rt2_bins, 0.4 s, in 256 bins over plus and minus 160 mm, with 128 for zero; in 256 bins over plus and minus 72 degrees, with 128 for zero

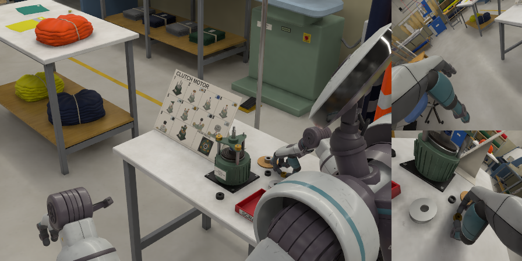R 652 -551 760, -1 0 -100, 100 1 -1, 11, tips 25 36 132, 26 79 135, 9 55 78. L 635 436 1001, 0 0 -100, -100 0 0, 119, tips 21 13 152, 30 -130 154, 6 -130 154. Base. Camera -319 856 1924, 63 -60 -49, -69 -73 0

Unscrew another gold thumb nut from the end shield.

0 128 128 188 128 128 145 189 126 116 133 126 140 131 128 126 137 128 128 128 128 128 128 0 128 128 128 128 128 128 128 128 128 128 128 128
